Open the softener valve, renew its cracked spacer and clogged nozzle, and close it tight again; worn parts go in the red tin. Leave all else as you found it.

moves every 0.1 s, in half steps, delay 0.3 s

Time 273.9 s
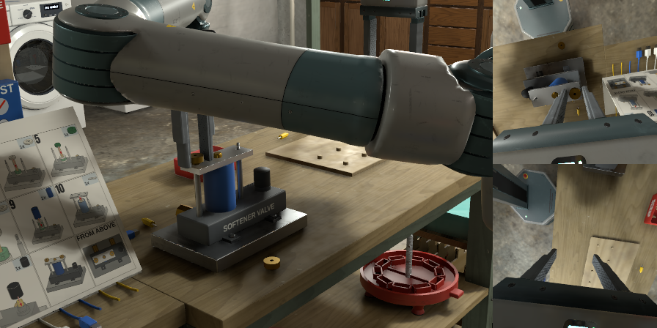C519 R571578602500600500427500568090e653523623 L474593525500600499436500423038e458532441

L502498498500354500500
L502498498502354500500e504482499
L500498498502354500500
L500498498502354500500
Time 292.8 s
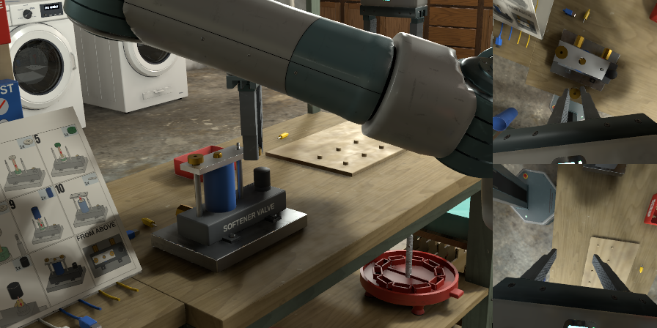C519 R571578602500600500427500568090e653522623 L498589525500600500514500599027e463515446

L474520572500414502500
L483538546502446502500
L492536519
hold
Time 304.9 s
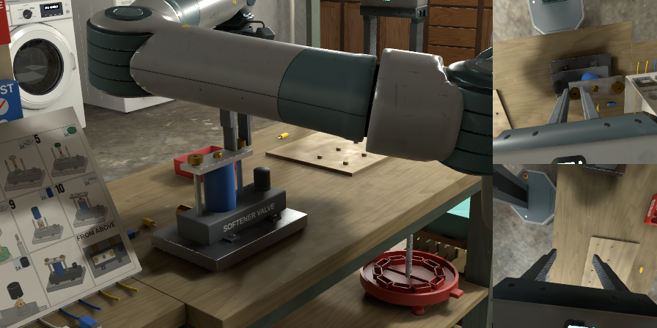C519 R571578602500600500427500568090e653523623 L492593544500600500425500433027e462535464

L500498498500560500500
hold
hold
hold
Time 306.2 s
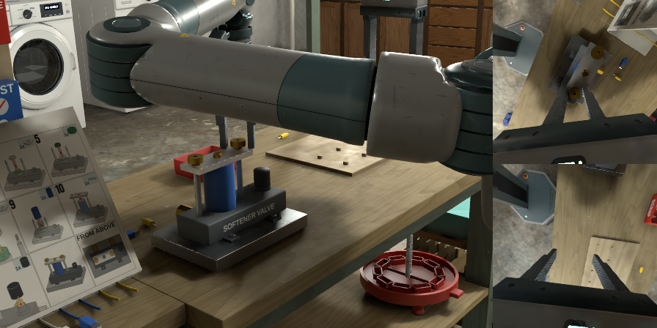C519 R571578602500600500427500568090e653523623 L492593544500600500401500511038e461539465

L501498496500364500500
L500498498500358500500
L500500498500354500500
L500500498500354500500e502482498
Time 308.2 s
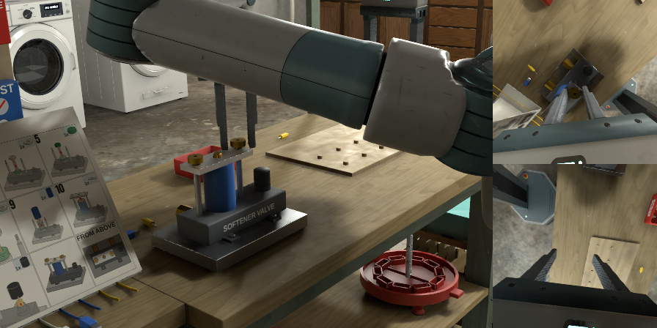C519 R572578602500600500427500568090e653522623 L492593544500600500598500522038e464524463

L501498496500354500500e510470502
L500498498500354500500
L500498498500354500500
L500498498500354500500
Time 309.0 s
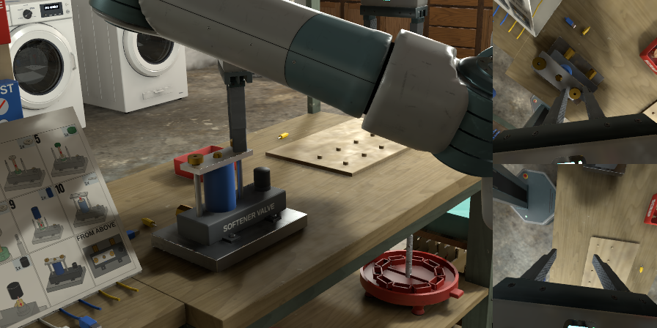C519 R572578602500600500427500568090e653522623 L492593544500600500479500598038e467515463

L501498496500492500462
hold
hold
hold
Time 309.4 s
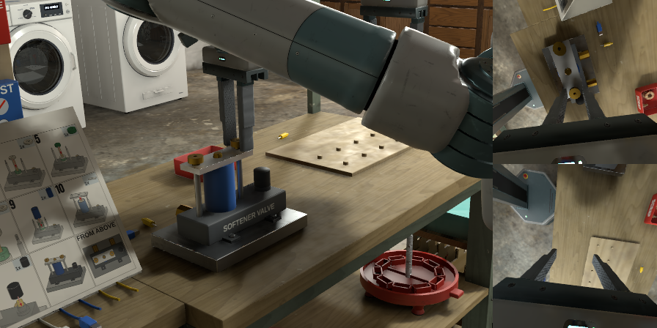C519 R572578602500600500427500568090e653523623 L492593544500600500439500579038e468511463

L501498496500502500500
L501498496500516500500
L501500496500538500500
L501500496500576500500
L501500496500610500500
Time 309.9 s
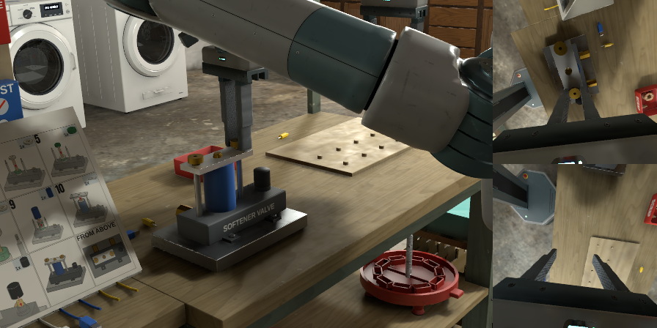C519 R572578602500600500427500568090e653523623 L492593544500600500438500579027e468511463

L501500496500634500500
L500500498500646500500e487534504
L500500498500650500500
L500500498500652500500
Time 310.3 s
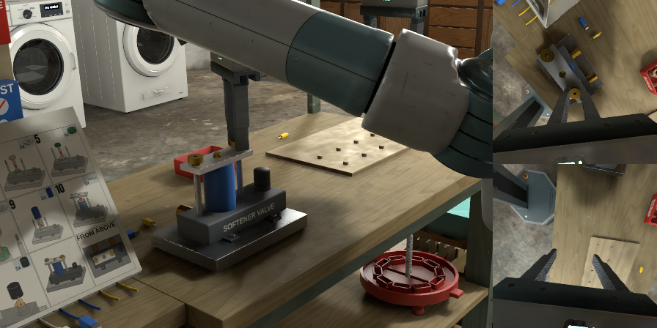C519 R572578602500600500427500568090e653523623 L492593544500600500474500597027e467514463

L500500498500654500500
L500500498500654500500
L500500498502654500500e491530502
L500500498500654500500
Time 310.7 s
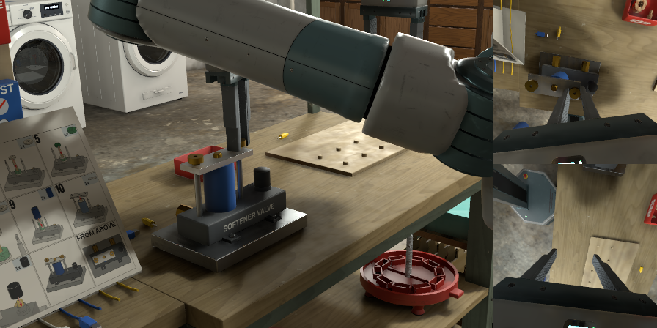C519 R572578602500600500427500568090e653522623 L492593544500600499551501586027e465519463

L500500498500654500500
L500500498500654500500
L500500498500654500500
L500500498500654500500e495528505
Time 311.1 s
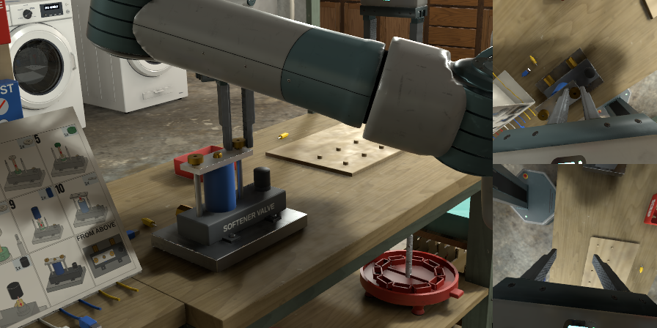C519 R571578602500600500427500568090e653522623 L492593543500600499598500520027e464523463

L502500498500654500500
L502500498500654500500
L502500498500654500500
L502500498500654500500e497522506
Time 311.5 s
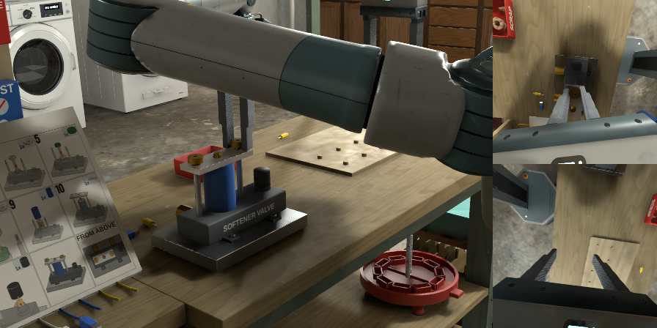C519 R571578602500600500427500568090e653522623 L492593543499600500581500442027e463528463

L502500498500652500500
L502500498500652500500
L502500498500654500500
L503500496500654500500
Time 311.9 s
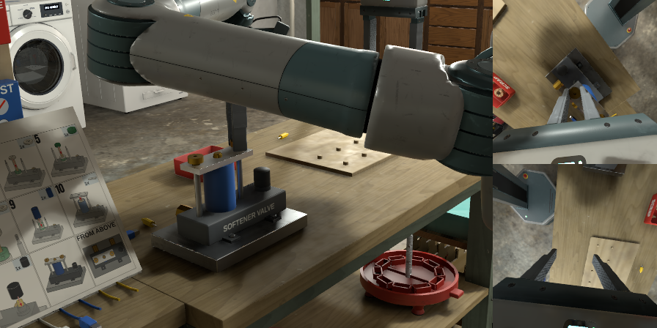C519 R571578602500600500427500568090e653523623 L492593544499600500513500401027e462531464

L503500496500654500500e499518506
L503498496500654500500
L503498496500654500500
L503498496500646500500
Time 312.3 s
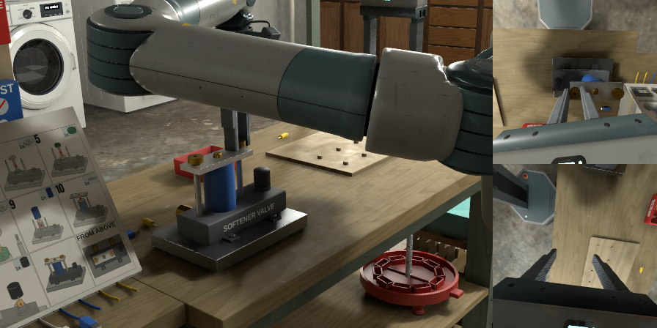C519 R571578602500600500427500568090e653522623 L492593544500600500436500423027e462535464

L503498496500608500500
L501498496500564500500
hold
hold
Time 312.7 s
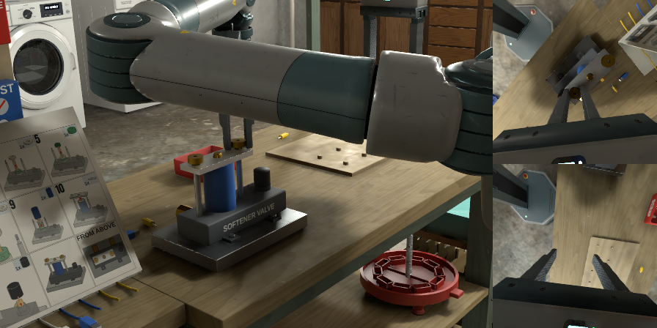C519 R572578602500600500427500568090e653523623 L492593544500600500400500492027e461537464

L501498496
hold
L501498496500500500511
hold
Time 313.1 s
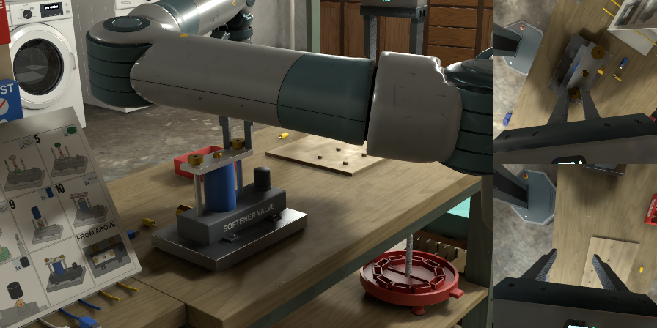C519 R572578602500600500427500568090e653523623 L492593544500600500401500511027e461538465

hold
hold
L500498498500492500500
L500498498500456500500
L500498498500414500500e502488500
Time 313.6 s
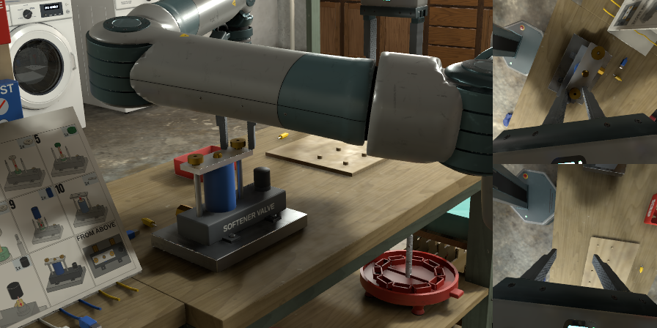C519 R572578602500600500427500568090e653523623 L492593544500600500401500511038e461538465

L500498498500380500500
L501498496500364500500
L501498496500356500500
L503498496500354500500e502484498
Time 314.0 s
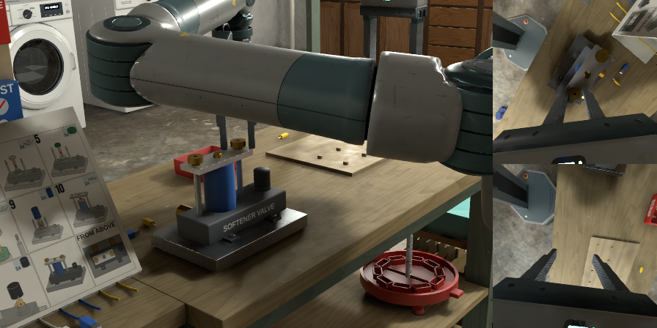C519 R571578602500600500427500568090e653523623 L492593544500600500400500494038e461538465

L500500498500354500500
L500498498500354500500
L500498498500354500500e503478496
L500498498502354500500
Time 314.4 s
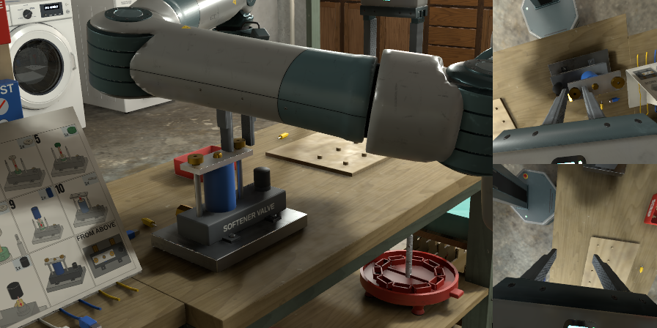C519 R572578602500600500427500568090e653523623 L492593544500600500431500428038e462535464

L500498498502354500500
L501498496500354500500
L501498496500354498500
L501498496500354500500e504480499
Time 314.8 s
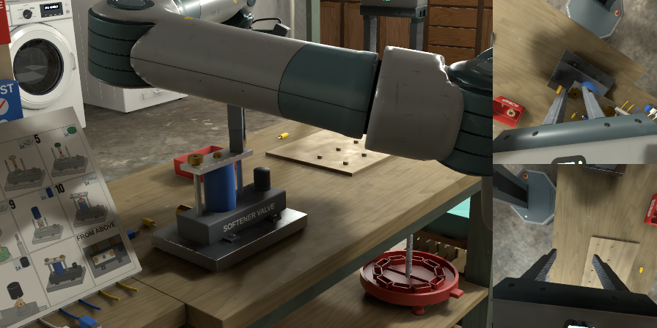C519 R571578602500600500427500568090e653523623 L492593544500600500502500400038e462532464

L500498498500352500500
L502498498500352500500
L502498498500354500500
L500498498500354500500e506476499
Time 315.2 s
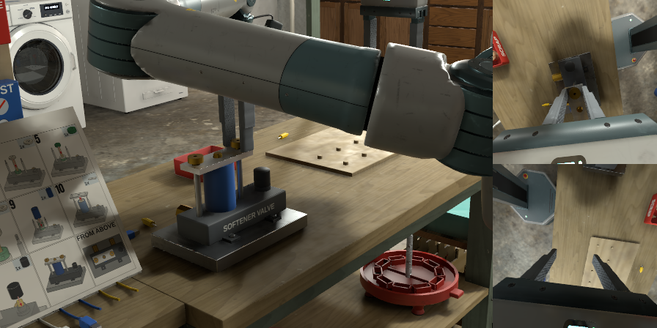C519 R571578602500600500427500568090e653523623 L492593544500600499572500430038e463529464

L500498498502354500500
L501498496502354500500
L501498496500354500500
L501498496500354500500e510472502
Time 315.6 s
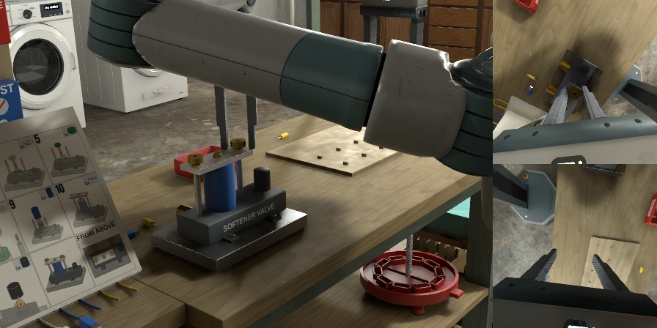C519 R572578602500600500427500568090e653523623 L492593544500600499600500502038e464525464

L500498498500354500500
L500498498500354500500
L500498498500354500500
L500498498500352500500
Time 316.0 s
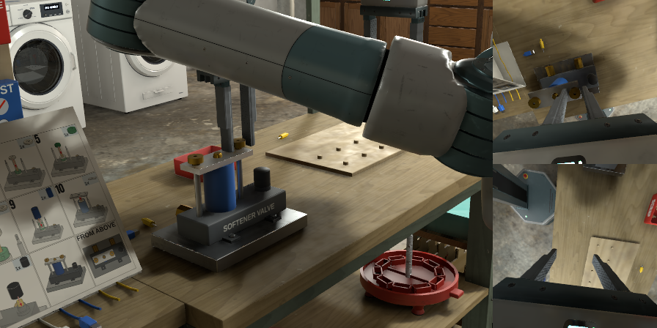C519 R572578602500600500427500568090e653523623 L492593544500600500569500572038e465521463

L500498498500352500500e513468505
L500498498500360500500
L501498496500398500500
L503498496500440500500
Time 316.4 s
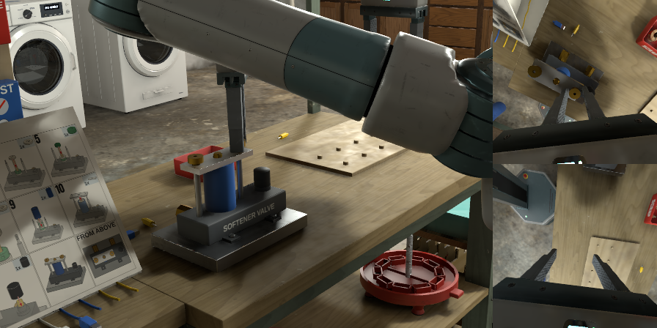C519 R572578602500600500427500568090e653523623 L492593544500600500498500600038e466516463

hold
L500498498500492500462
hold
hold
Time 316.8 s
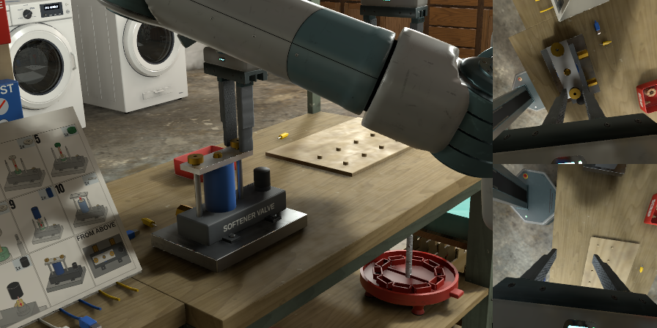C519 R572578602500600500427500568090e653523623 L492593544500600500441500581038e468512463

hold
L501498496500502500500
L501498496500516500500
L501500496500538500500
L501500496500576500500
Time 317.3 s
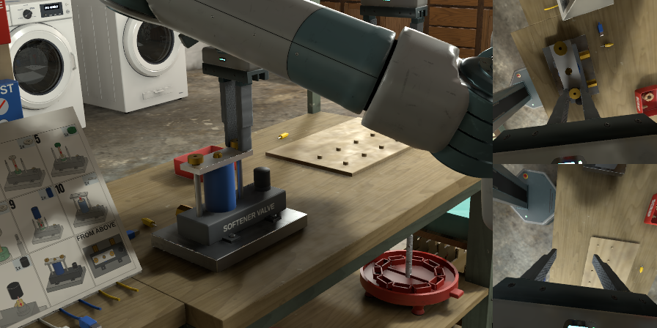C519 R572578602500600500427500568090e653523623 L492593544500600500438500578027e468512463

L501500496500610500500
L501500496500634500500
L500500498500646500500e489534504
L500500498500652500500
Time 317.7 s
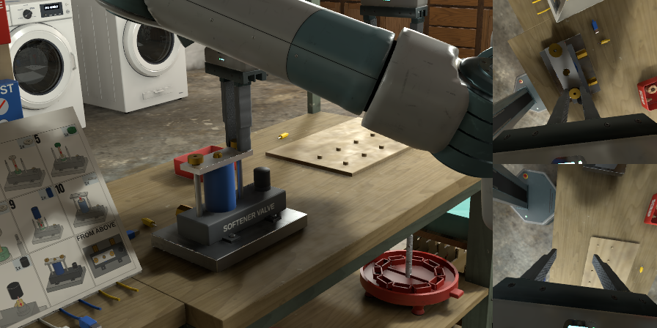C519 R572578602500600500427500568090e653523623 L492593544500600500451500587027e468513463

L500500498500652500500
L500500498500654500500
L500500498500654500500e491530504
L500500498500654500500
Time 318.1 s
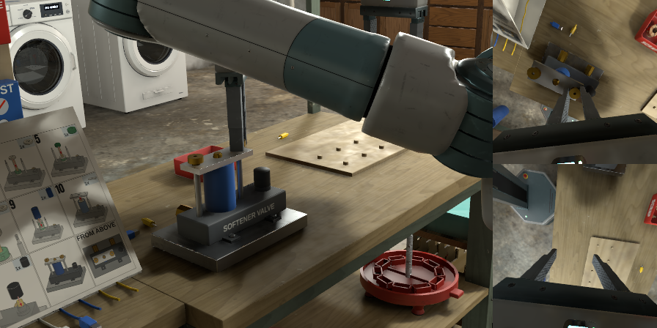C519 R572578602500600500427500568090e653523623 L492593544500600500523500597027e466518463

L500500498500654500500
L500500498500654500500
L500500498500654500500
L500500498500652500500e495526505
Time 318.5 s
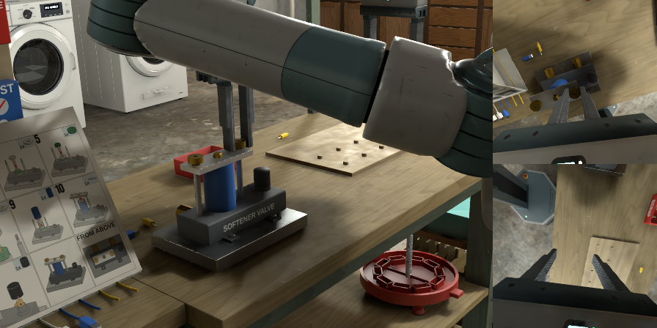C519 R571578602500600500427500568090e653522623 L492593543500600500587500549027e464522463

L500500498500652500500
L502500498500654500500
L502500498500654500500
L502500498500654500500e497522506
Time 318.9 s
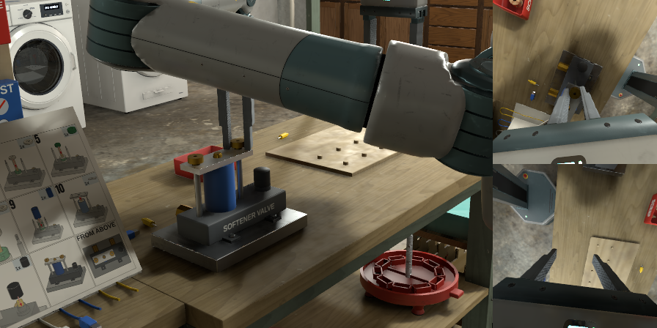C519 R571578602500600500427500568090e653522623 L492593543500600500595500469027e463527463

L502500498500654500500
L502500498500654500500
L502500498500654500500
L502500498500654500500
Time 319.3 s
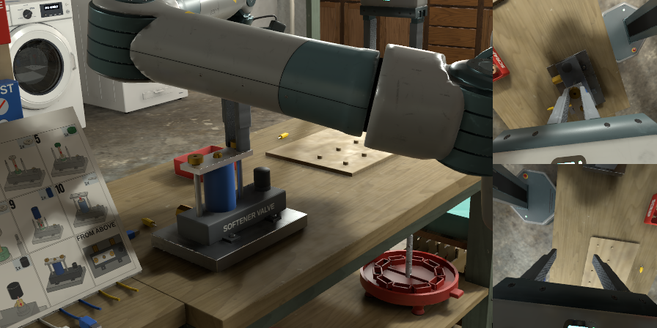C519 R571578602500600500427500568090e653523623 L492593544500600500543500410027e462531464

L502500498500654500500e497522504
L503498496500654500500
L503498496500654500500
L503498496500654500500
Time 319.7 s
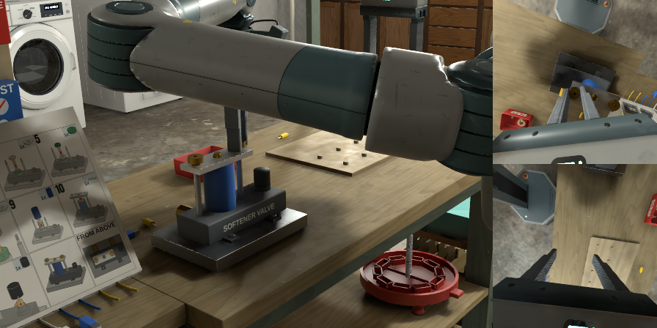C519 R571578602500600500427500568090e653523623 L492593544500600500463500407027e462534464

L503498496500646500500e499518506
L503498496500608500500
hold
hold
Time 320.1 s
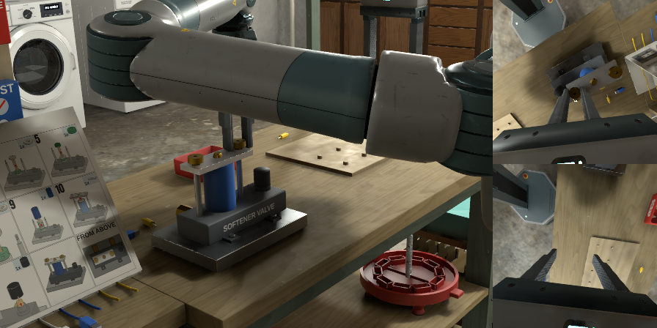C519 R571578602500600500427500568090e653523623 L492593544500600500406500465027e461537465

L501498496500510500500
hold
hold
hold
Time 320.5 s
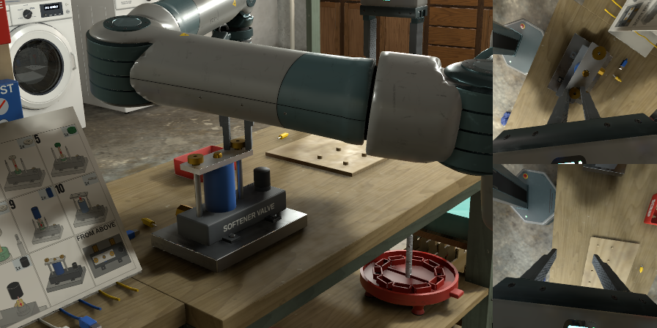C519 R571578602500600500427500568090e653522623 L492594544500600500401500510027e461538465

L501498496500500500511
hold
hold
hold
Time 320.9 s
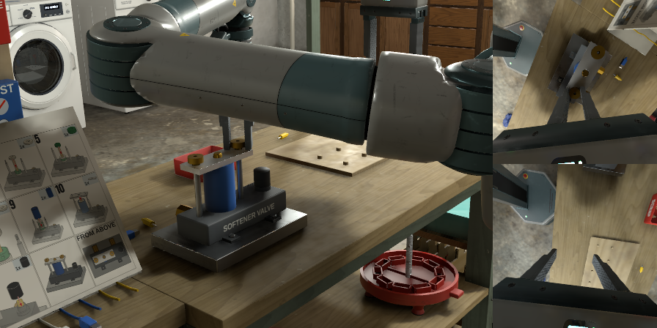C519 R572578602500600500427500568090e653522623 L492594544500600500401500512027e461538465

L500500498500492500500
L500500498500456500500
L500498498500414500500
L500498498500380500500e501486496
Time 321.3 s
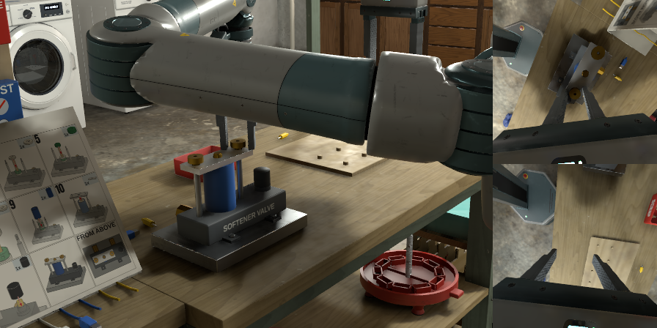C519 R572578602500600500427500568090e653523623 L492593544500600500401500512038e461538465

L500498498500362500500
L501498496500356500500
L502498498502354500500
L503498496502354500500
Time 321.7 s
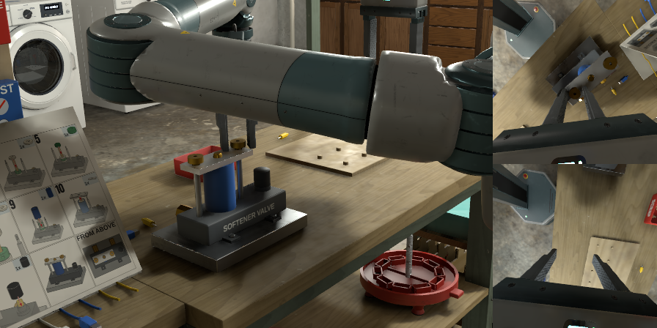C519 R571578602500600500427500568090e653523623 L492594544500600500405500469038e461537465

L500498498502354500500e502482498
L501496496500354498500
L500498498500354498500
L501498496500354498500e504480499
